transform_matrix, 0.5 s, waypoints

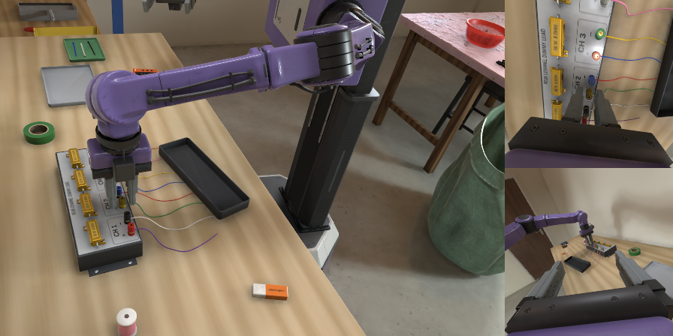R 446 -47 225, 32 94 -7, 93 -33 -15, 94. L 589 464 65, 0 0 -100, -99 -13 0, 24. Camera 605 1040 630, -32 -71 -63, -95 28 16
right matrix: 0.162 0.933 0.322 0.446 0.018 -0.329 0.944 -0.047 0.987 -0.147 -0.070 0.225; gripper: 0.094
left matrix: 0.131 -0.991 0.000 0.589 -0.991 -0.131 0.001 0.464 -0.001 0.000 -1.000 0.065; gripper: 0.024

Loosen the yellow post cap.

right matrix: 0.161 0.933 0.322 0.445 0.018 -0.329 0.944 -0.047 0.987 -0.147 -0.070 0.225
left matrix: 0.130 -0.991 0.000 0.588 -0.991 -0.130 0.000 0.464 0.000 0.000 -1.000 0.065; gripper: 0.000
